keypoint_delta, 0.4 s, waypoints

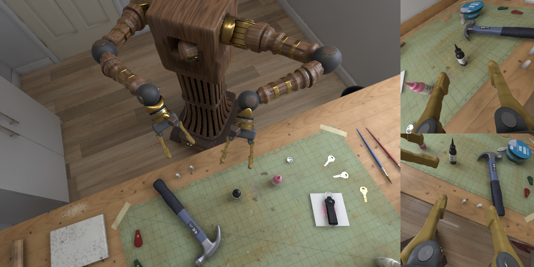R -144 738 281, 38 69 -61, -86 1 -52, 80. L 52 765 231, -21 53 -82, -97 0 25, 80. Camera 861, -9 91 41, 100 10 0

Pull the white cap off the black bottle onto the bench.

done
